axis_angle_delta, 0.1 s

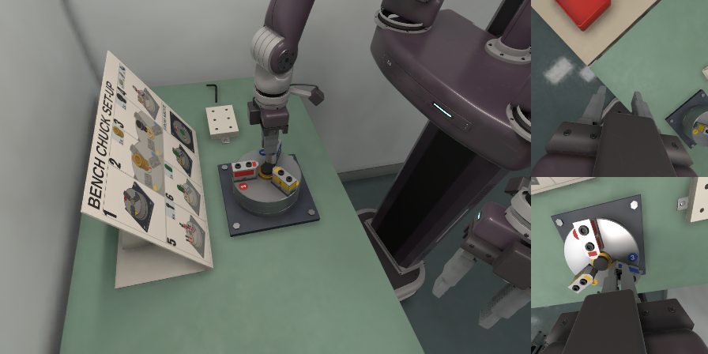R 424 -83 127, 0 1 -100, -16 -99 -1, 11. L 337 348 229, 31 17 -94, 49 -87 1, 48. Base. Camera 633 372 624, -26 -58 -77, -93 37 4

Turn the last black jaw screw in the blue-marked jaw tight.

right position: 0.1 0.2 0.0; rotation: -0.06 -0.01 1.00 8.5; gripper: 2.6
left position: 0.0 0.0 0.0; rotation: 1.00 -0.05 0.00 0.1
base: 0.0 0.0 0.0
